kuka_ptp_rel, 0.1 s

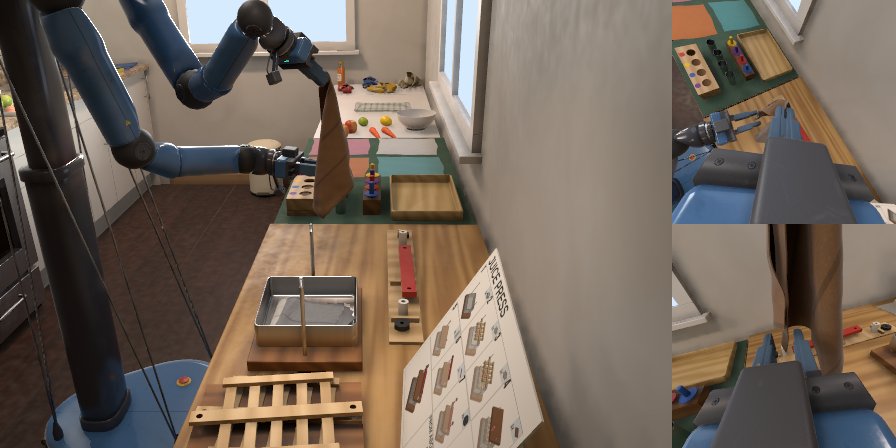R joints -45 11 68 -92 -58 101, 585 25 223, 97 -22 -7, -22 -98 0, 28. L joints -44 40 90 -55 -113 64, 585 -40 468, 57 51 -65, 74 -66 12, 2. Torso joints 842. Base. Camera 662 -1465 709, -3 92 -40, 100 2 -3

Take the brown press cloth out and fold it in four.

R: GRIP(0.1)
L: PTP_REL {A1 -0.02, A2 -0.02, A3 0.06, A4 -0.03, A5 -0.02, A6 -0.02}
L: GRIP(0.0)
